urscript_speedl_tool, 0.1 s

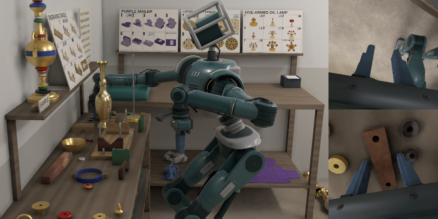R -349 655 2339, 0 100 1, -100 0 -4, 47. L 63 558 1551, 1 100 0, -23 1 97, 30. Base. Camera 1420, 0 25 97, 100 -1 0

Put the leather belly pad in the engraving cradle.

speedl(in_tool([-0.001, 0.001, 0.000, 0.06, 0.04, 0.00]), a=5) # right
rq_move(240) # right
speedl(in_tool([0.000, 0.000, 0.000, 0.00, 0.00, 0.00]), a=5) # left
rq_move(184) # left
set_base([0.000, 0.000, 0.00])
